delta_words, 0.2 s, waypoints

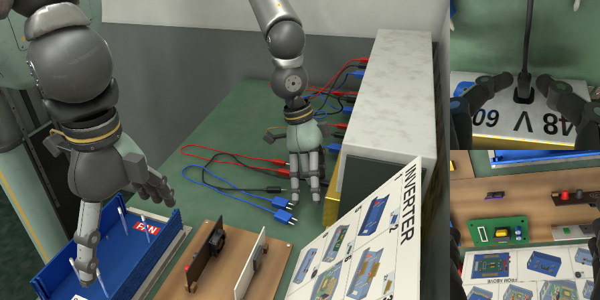R -159 352 336, 0 100 0, 42 0 91, 126, tips 0 -75 145, 23 74 147, 0 74 147, -23 74 147. L 173 527 630, 28 94 -22, 47 7 88, 21, tips 0 20 144, 23 -90 139, 0 -19 146, -23 -88 140. Base. Camera 567, -4 57 82, 100 7 0

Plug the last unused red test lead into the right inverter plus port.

R right 0 L left 2 up 7 away 1 open 2t500501501i500489492m500499500r500487491 B500500500
